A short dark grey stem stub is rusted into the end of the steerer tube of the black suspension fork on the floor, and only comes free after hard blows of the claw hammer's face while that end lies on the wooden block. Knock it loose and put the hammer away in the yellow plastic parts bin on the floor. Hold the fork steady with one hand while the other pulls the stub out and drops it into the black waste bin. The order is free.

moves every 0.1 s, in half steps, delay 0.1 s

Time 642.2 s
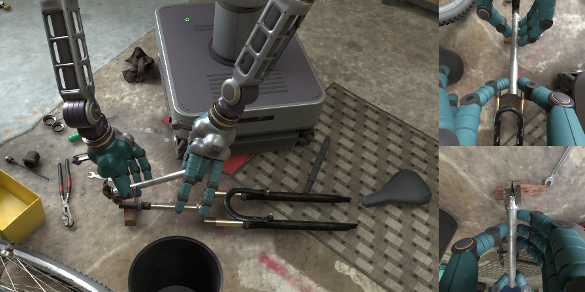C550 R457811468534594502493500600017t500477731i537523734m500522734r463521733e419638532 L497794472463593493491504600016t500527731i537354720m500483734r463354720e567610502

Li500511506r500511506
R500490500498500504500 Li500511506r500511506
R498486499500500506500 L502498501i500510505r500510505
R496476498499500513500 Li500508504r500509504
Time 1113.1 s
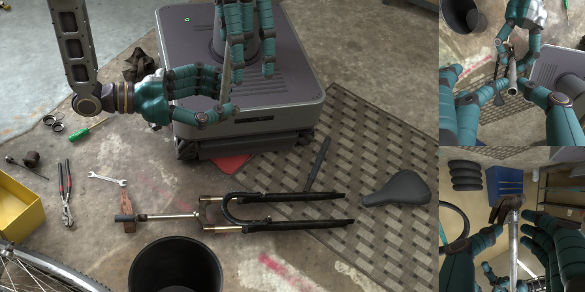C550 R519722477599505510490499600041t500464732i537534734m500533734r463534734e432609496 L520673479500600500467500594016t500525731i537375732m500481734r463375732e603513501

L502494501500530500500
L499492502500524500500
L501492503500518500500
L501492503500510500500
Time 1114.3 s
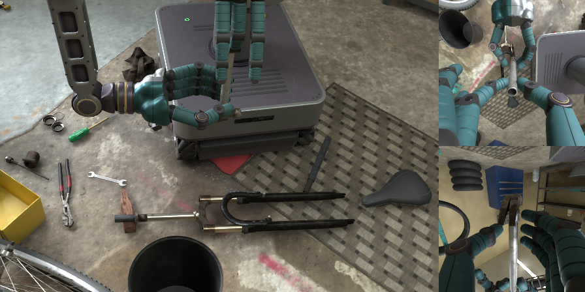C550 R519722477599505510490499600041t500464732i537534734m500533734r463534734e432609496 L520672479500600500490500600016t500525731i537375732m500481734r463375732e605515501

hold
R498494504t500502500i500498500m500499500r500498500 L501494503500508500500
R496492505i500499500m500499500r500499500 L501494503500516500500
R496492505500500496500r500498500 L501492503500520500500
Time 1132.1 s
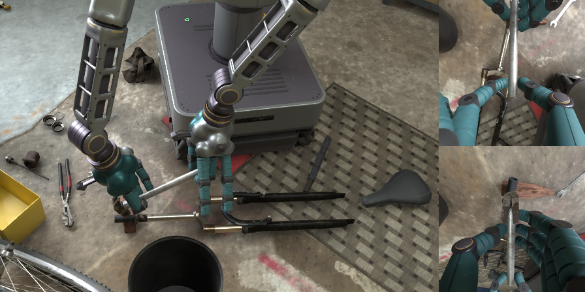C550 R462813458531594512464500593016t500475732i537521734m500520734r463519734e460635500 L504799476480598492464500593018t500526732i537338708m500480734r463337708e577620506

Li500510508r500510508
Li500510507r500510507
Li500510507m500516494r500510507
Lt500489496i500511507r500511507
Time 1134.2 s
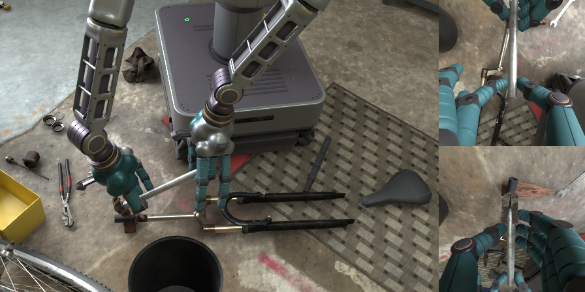C550 R462813458531594512464500593021t500472733i537522735m500522734r463521734e460635500 L504799476480598492464500593015t500524731i537376732m500481733r463375732e578620506

hold
Rt500498499
Rm500502500
Rr500501500
R507492503m500501500
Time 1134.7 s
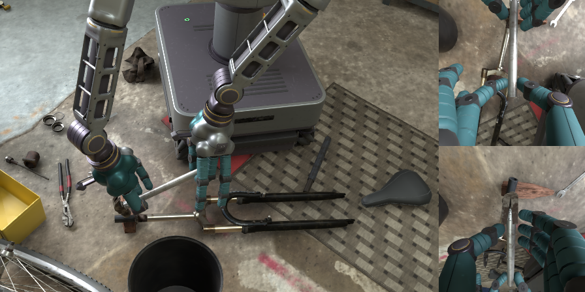C550 R462813458531594512463500593030t500469732i537528735m500527734r463528734e460635500 L504799476480598492464500593015t500524731i537376732m500481733r463375732e578619505

R513490505
R517490507
R514490508
R510492506
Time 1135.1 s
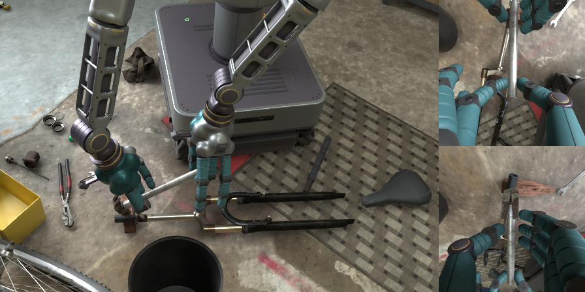C550 R464812459531594512464500593031t500469732i537528735m500528734r463528734e460632498 L504799476480598492464500593015t500524731i537376732m500481733r463375732e578619505

hold
hold
Rt500502500i500497500m500498500r500497500
Rt500505500i500495500m500496500r500495500
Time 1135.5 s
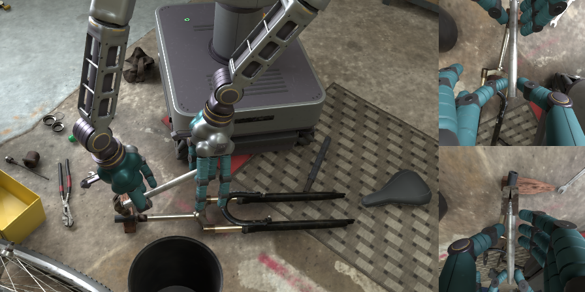C550 R465812459531594512464500593031t500469732i537528735m500528734r463528734e461631496 L504799476480598492464500593015t500524731i537376732m500481733r463375732e578619505

hold
Rt500505500i500495500m500496500r500495500
Rt500505500i500495500m500496500r500495500
Rt500499500i500495500m500496500r500495500
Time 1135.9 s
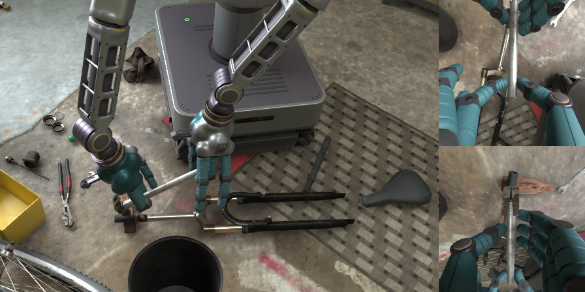C550 R465812459531594512464500593022t500473732i537523735m500524734r463522735e461631497 L504799476480598492464500593015t500524731i537376732m500481733r463375732e578619505

Rt500499500i500500499m500496500r500495500
Ri500501500m500496501r500500499
Rm500496501r500501500
Rt500504498i500498499m500499499r500498499
Rt500511496i500494498m500496497r500493498
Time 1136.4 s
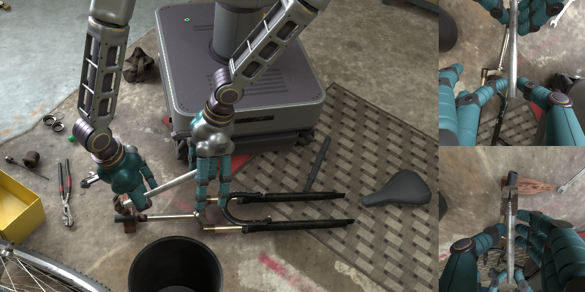C550 R465812460531594512464500593020t500472732i537522735m500520736r463520734e461631497 L504799476480598492464500593015t500524731i537376732m500481733r463375732e578619505

Rt500518494i500491497m500492496r500489497
Rt500519493i500490497m500490496r500489497
hold
Rr500489496
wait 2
Le487498499
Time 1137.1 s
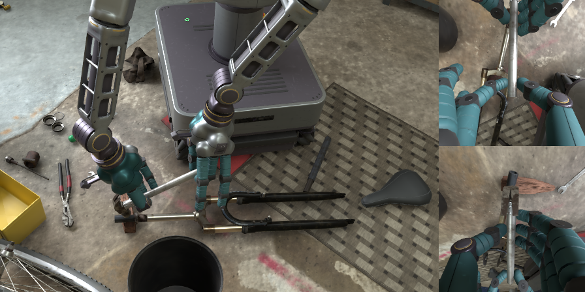C550 R465812459531594512463500593017t500475731i537520734m500519734r463518735e461631497 L504799476480598492464500593015t500524731i537376732m500481733r463375732e578619505

Le468486493
Le452476491
Le447476493
Le447478498
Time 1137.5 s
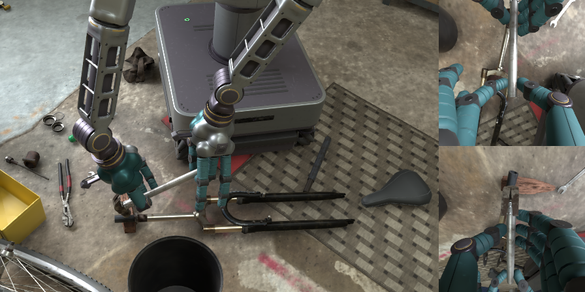C550 R465812460531594512463500593017t500475731i537520734m500519734r463518735e461631497 L504799476480598492464500593015t500524731i537376732m500481733r463375732e572616504

L499494502e450484501
Le455486503
Le462490504
Le466492503
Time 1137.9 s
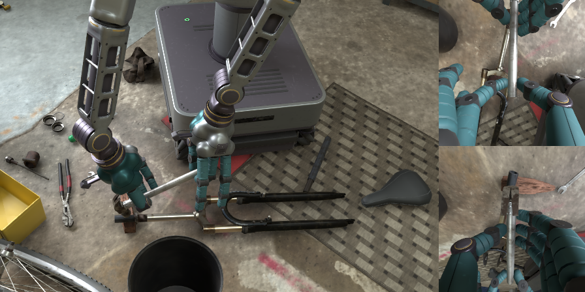C550 R465812459531594512464500593017t500475731i537520734m500519734r463518734e461631497 L504799476480598492464500593015t500524731i537376732m500481733r463375732e562611504

Le472496504
Le479498504
L499494502e485500505
Le490502504
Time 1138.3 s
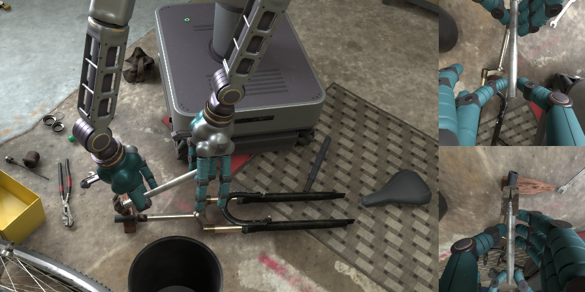C550 R465812459531594512464500593017t500475731i537520734m500519734r463518734e461631496 L504799476480598492464500593015t500524731i537376732m500481733r463375732e555609504

hold
Le490504504
hold
hold
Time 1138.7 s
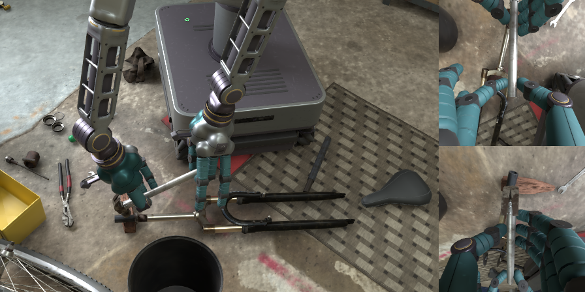C550 R465812459531594512463500593017t500475731i537520734m500519734r463518734e461631497 L504798476480598492464500593015t500524731i537376732m500481733r463375732e552608505

R499492502499500502500 L501496503499500502500
R498486499498500506500 L501496503498500504500
R496474498495500511500 L504496502495500511500
R495462496492500519500 L505496504492500519500e533510494
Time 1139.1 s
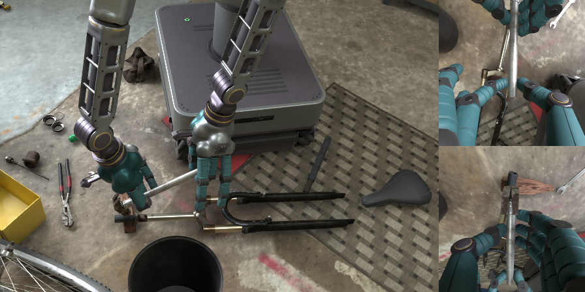C550 R464811460529595511464500593017t500475731i537520734m500519734r463518734e461629495 L504798476478597492464500593015t500524731i537376732m500481733r463375732e551608505

R497450497492498525500 L508498506490500524500
R499440497491498527500 L509500504489500526500
R498440499493500527500 L508500506489500526500
R500444500494500526500 L507500505491500527500
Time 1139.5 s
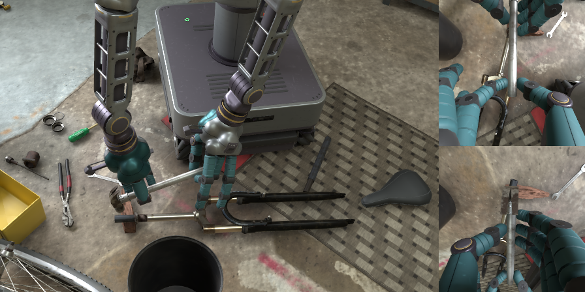C550 R463803459513599503463502593017t500475731i537520735m500519734r463518734e465611484 L505799476463592485464500593015t500524731i537376732m500481733r463375732e558610504

R502454501495500522500 L506500507493500523500e590546507
R502462501497500518500 L507500505494500519500e578542510
R499474502498500510500 L504498506495500513500e548528509
hold
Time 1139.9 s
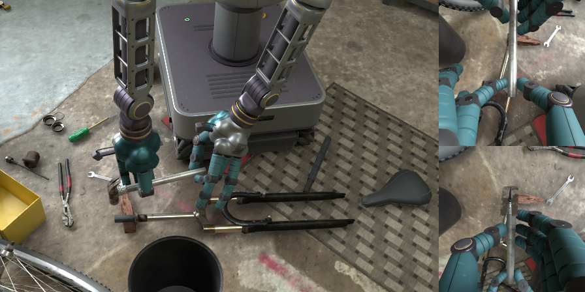C550 R463796459498600499464501593017t500475731i537520734m500519734r463518735e472599478 L505799476450585481464500593015t500524731i537376732m500481733r463375732e573616504

R496490500502500501500
hold
R499490497
R498496499t500510497i500494498m500494498r500493498
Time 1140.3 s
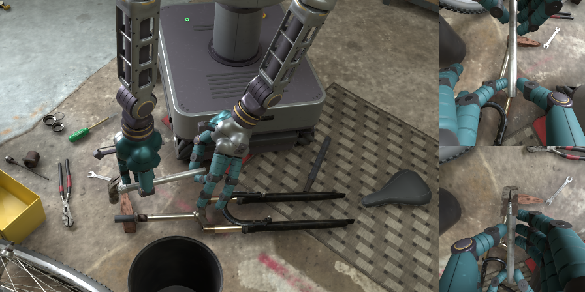C550 R463795459497600499463500593017t500474731i537520734m500519734r463518735e474598477 L505799476449584480464500593015t500524731i537376732m500481733r463375732e575618505

Rt500502500i500499500m500499500r500499500
Rt500499500i500501500m500501500r500501500
Rt500499500i500502500m500502500r500501500
Rt500498499r500502499 L502496501
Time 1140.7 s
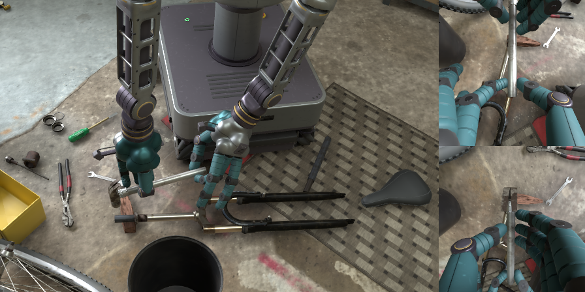C550 R463795459497600499463500593018t500474732i537520735m500520734r463519735e475599477 L505799476449584480464500593015t500524731i537376732m500481733r463375732e575618505

Rt500492500i500509500m500510500r500511500
Ri500509500r500511500
Rt500495500m500508500
hold
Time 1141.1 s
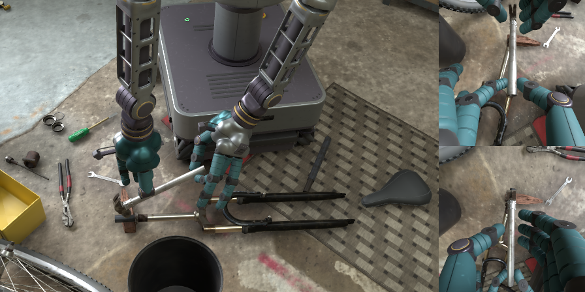C550 R463795459497600499464500593033t500467732i537529735m500528734r463528735e475598477 L505799476449584480464500593014t500524731i537376732m500481733r463375732e575618505

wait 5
R501498503
hold
hold
hold
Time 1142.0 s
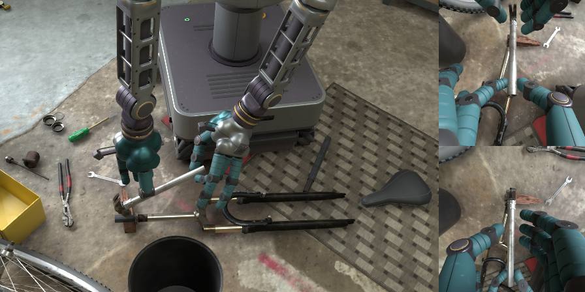C550 R463795459497600499464500593036t500467732i537531735m500531735r463530735e475599477 L505799476449584480464500593014t500524731i537376732m500481733r463375732e575618505

R500506500502500496500
R500516500504500491500
R497528501507500483500
R496534500507500477500
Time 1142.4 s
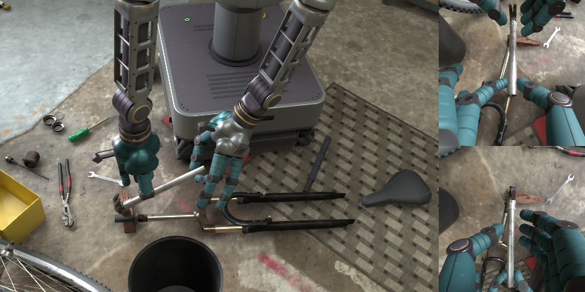C550 R463798459501600502464499593036t500467732i537531735m500531735r463530735e474601478 L505799476449584480464500593014t500524731i537376732m500481733r463375732e575618505

R496538500508500475500
R499538502506500474500 L499496502
R504536502505500476500
R501532503505500478500
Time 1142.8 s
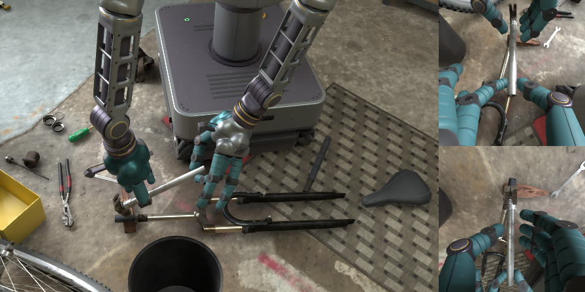C550 R464806459519598509463498593036t500467732i537531735m500531735r463530735e468614485 L505799476449584480464500593014t500524731i537376732m500481733r463375732e575618505

R502526501502500484500
R501518503501502487500
R503512503499502491500
hold
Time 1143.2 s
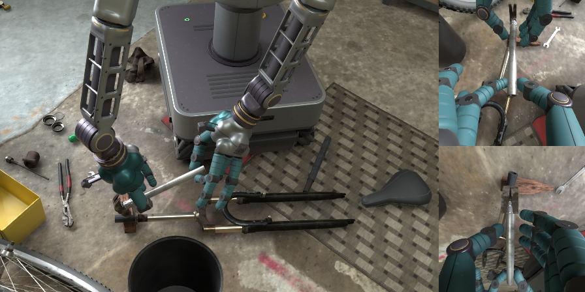C550 R465811460530595513463499593036t500467732i537531735m500531735r463530735e463629495 L505799476449584480464500593014t500524731i537376732m500481733r463375732e575618505

hold
R500496500
hold
Rt500502500i500497500m500497500r500497500
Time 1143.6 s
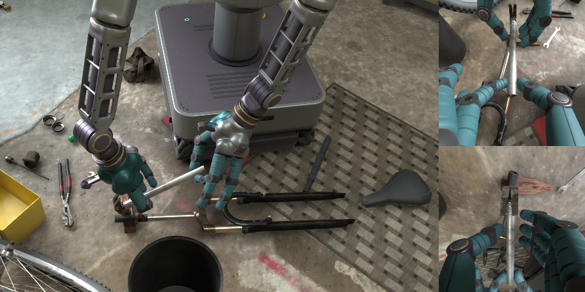C550 R465812460531594512463500593036t500467732i537531735m500531735r463530735e461632497 L505799476449584480464500593014t500524731i537376732m500481733r463375732e575618505

Rt500504500i500495500m500495500r500494500
Ri500495500
Rt500504500i500495500m500495500r500494500
Rt500504500i500495500m500495500r500494500
Rt500504500i500495500m500495500r500494500
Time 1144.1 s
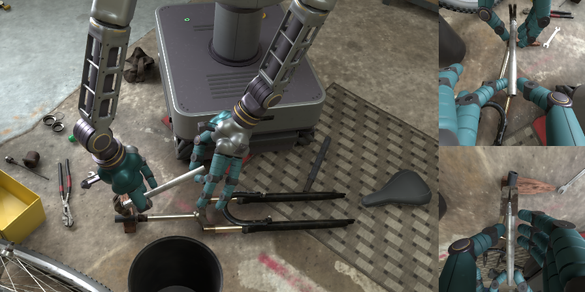C550 R465812460531594512463500593027t500470732i537526735m500526735r463525735e461631497 L505799476449584480464500593014t500524731i537376732m500481733r463375732e575618505

Rt500504500i500495500m500495500r500494500
Rt500499500i500495500m500495500r500494500
Ri500494500m500495500r500494500
Ri500500499m500495500r500499500
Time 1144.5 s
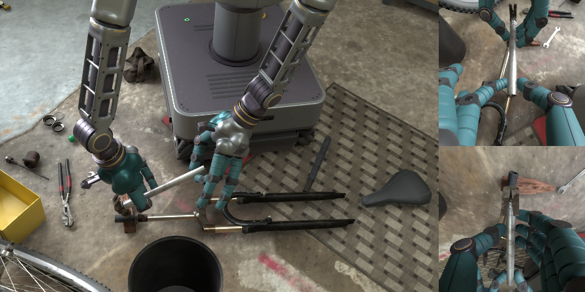C550 R465812460531594512463500593019t500473732i537520735m500520735r463518735e461631497 L505799476449584480464500593014t500524731i537376732m500481733r463375732e575618505

Rm500495500r500501499
Rt500505498i500497499m500499499r500496498
Rt500512496i500492498m500496497r500492497
Rt500518493i500489497m500492496r500488496
Rt500519493i500489496m500490496
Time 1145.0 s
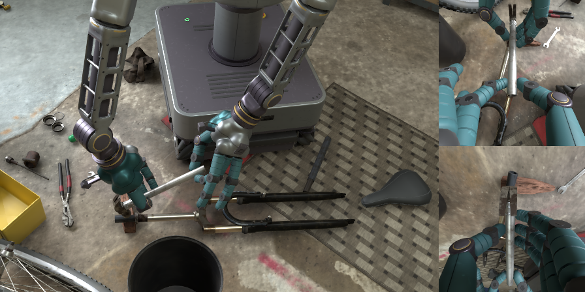C550 R465812460531594512463500593018t500472731i537518734m500517735r463516735e461632497 L505799476449584480464500593014t500524731i537376732m500481733r463375732e575618505

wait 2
L501496503
Rr500489496
hold
R501492498
hold
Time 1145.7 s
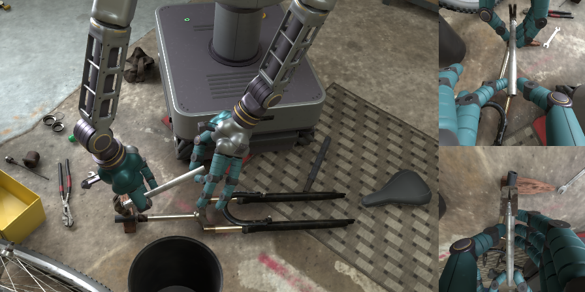C550 R465812460531594512463500593015t500473731i537517734m500517734r463516734e462632497 L505799476449584480464500593014t500524731i537376732m500481733r463375732e575618505

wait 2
Lt500488495m500521491
Lt500496499m500507498
Lt500501500m500499500
Lt500501500m500499500
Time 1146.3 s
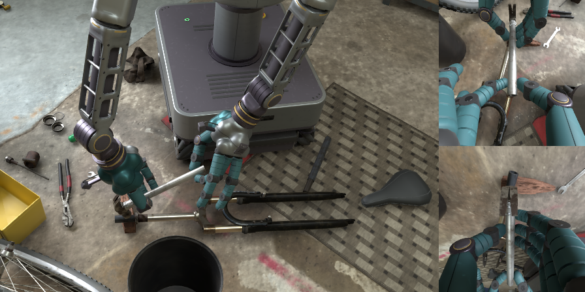C550 R465812460531594512463500593016t500473731i537517734m500517734r463516735e462632497 L505799476449584480464500593015t500524731i537376732m500481734r463375732e575618505

Lt500502500m500499500
Lt500502500m500499500
Lt500504500m500497500
Lt500502499m500497499
R499494502
Lt500500499i500491496m500498500r500491496
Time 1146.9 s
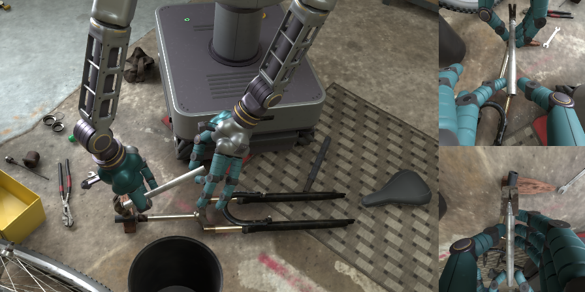C550 R465812459531594512463500593015t500473731i537517734m500516734r463515734e461632497 L505799476449584480464500593024t500528731i537376732m500476734r463375732e576618505

L500496500501500498500t500501501i500478488m500498501r500478488
L498494499505500489500i500474485m500497501r500470482
L494492498508500480500i500477485
L492490499509500473500i500481486r500482486
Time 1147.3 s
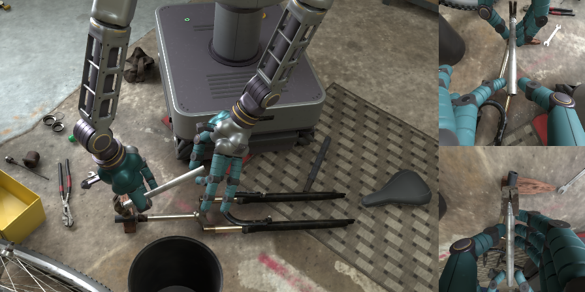C550 R465812460531594512463500593015t500473731i537517734m500516734r463515734e461632497 L505799476453586482464500593027t500529732i537353720m500474734r463351719e574617504

L493492501510500471500t500501500i500487489r500489491
L492492499510500470500i500491493
L493492497510502470500r500496497
L493492497510502470500i500498498r500499499
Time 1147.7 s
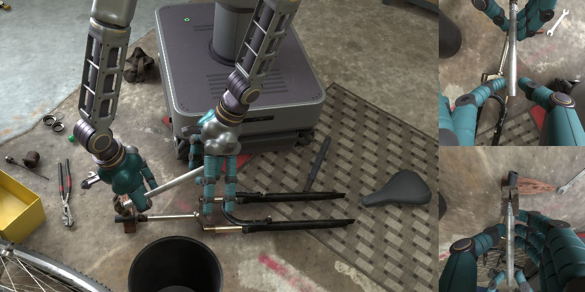C550 R465812460531594512463500593015t500473731i537517734m500516734r463515734e461632497 L505799476470595489463500593028t500530732i537337707m500473734r463337707e558609504

L492492499510500471500
L494492500506500481500
L497494501r500496497
hold
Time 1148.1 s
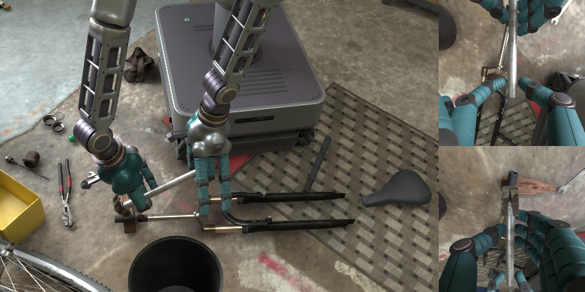C550 R465812460531594512463500593015t500473731i537517734m500516734r463515734e461632497 L504798476486599495464500593029t500530732i537336707m500473734r463340710e549608506

Lt500498500m500502500r500497497
Lt500495500m500504500r500499499
hold
Lt500496500m500504500
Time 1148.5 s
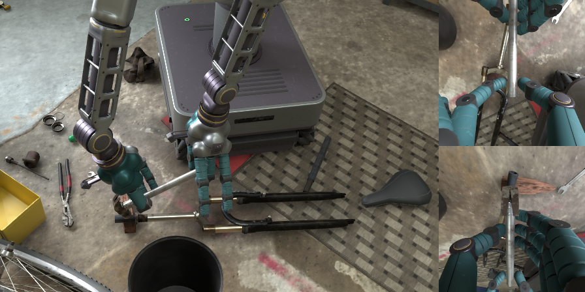C550 R465812460531594512463500593015t500473731i537517734m500516734r463515734e461632497 L504798476486599494464500593024t500528732i537336707m500475734r463336706e548607506

Lt500496500m500504500
Rt500517494i500489496m500492497 Lt500495500m500504500
Lt500499500m500501500
Lt500494497i500504504m500510496r500504504
Lt500487494i500508507m500521491r500510508
Lt500482492i500510508m500528487r500510508
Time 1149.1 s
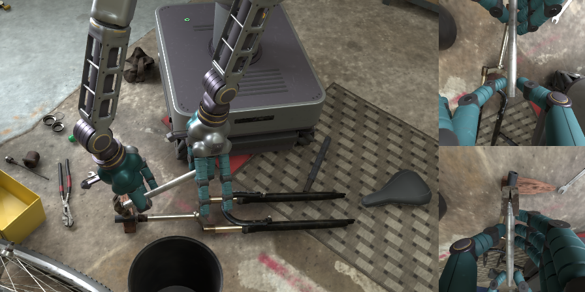C550 R465812459531594512463500593015t500473731i537517734m500516734r463515734e461632497 L504798476486599494464500593018t500524732i537337707m500478734r463336707e548607506

Li500510508r500510508
Lt500483493i500510508r500510507
Li500510507r500510507
Li500511507r500511507
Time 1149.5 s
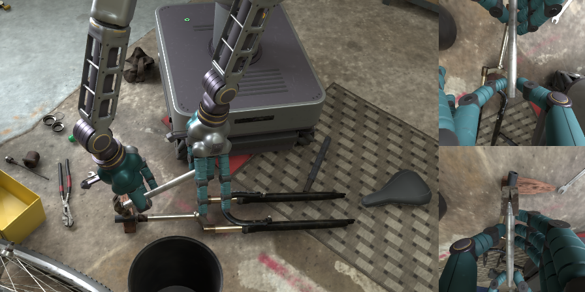C550 R465812459531594512463500593015t500473731i537517734m500516734r463515734e461632497 L504798476486599494464500593014t500523731i537348717m500480733r463349717e548608506

Li500511507r500511507
Li500511506r500511506
Lt500491497i500503502m500514495r500502501
Lt500499500i500494496m500501500r500493496
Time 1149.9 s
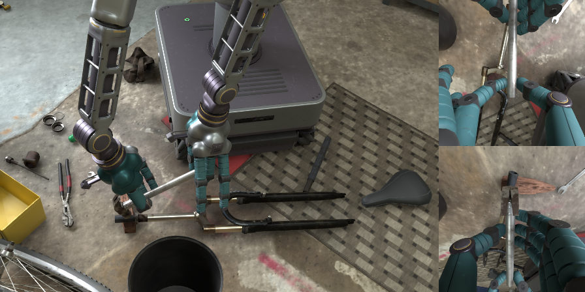C550 R465812459531594512463500593015t500473731i537517734m500516734r463515734e461632497 L504798476486599494464500593014t500523731i537362725m500480733r463362726e548608506

Lt500501500m500499500
Lt500502500m500499500
Lt500502499m500499499
Ri500488495 Lt500502499m500498499
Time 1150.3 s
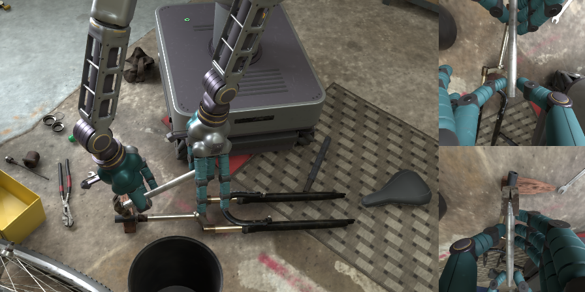C550 R465812460531594512463500593015t500473731i537517734m500516734r463515734e461632497 L504798476486599494464500593019t500525731i537356722m500478734r463356722e548607506

Lt500502499m500497499
Lt500502500m500498500
L499494502t500501500
L497490501
L497488501t500498501i500480485m500502501r500480485
hold
